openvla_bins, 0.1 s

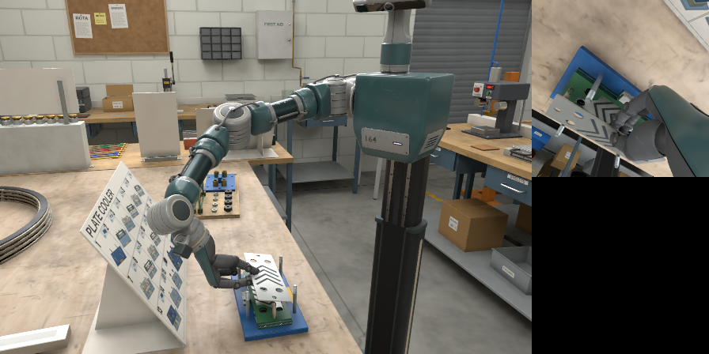R -29 210 826, 95 16 28, -24 93 28, 0, tips 15 42 124, 25 54 125, 7 54 125, -10 43 56, -22 42 51. Base. Camera 545, 0 -95 -32

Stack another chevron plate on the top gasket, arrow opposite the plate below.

129 130 129 129 128 129 0 128 128 128 128 128 128 128 128 128 128 128 128 128 128 128 128 128 128
